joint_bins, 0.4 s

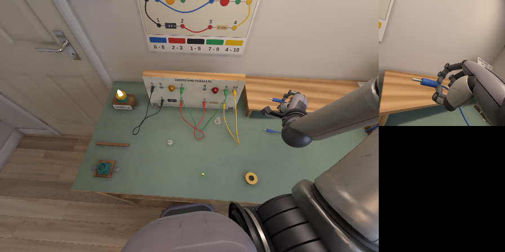R joints 154 33 -30 136 -4 66 15, 431 -394 222, 63 -10 -77, 47 -74 48, 0, tips 13 30 90, 19 42 92, 6 38 53, -8 36 47. Torso joints 826. Base. Head -8 60. Camera 116 -12 682, 50 -7 -87, -14 -99 0

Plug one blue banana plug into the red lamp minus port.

103 97 217 127 255 176 104 1 128 128 128 128 128 128 128 127 130 128 127 129 128 128 128 128 128 128
